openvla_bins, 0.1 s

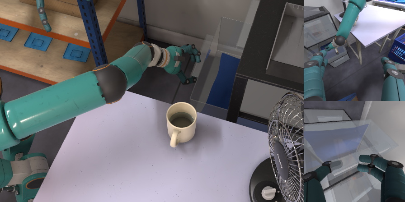R 153 -121 1446, 77 9 63, 6 -100 7, 33, tips 0 -34 131, 12 18 131, -12 13 131. L -248 -263 1258, 62 77 16, -76 64 -10, 126, tips 0 75 145, 12 -74 147, -12 -74 147. Camera 1841, -5 -49 -87

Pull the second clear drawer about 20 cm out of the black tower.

118 125 131 128 128 128 33 128 128 128 128 126 128 128 127 128 128 128 128 128 128 128 255 128 128 128 128 128 128 128 128 128
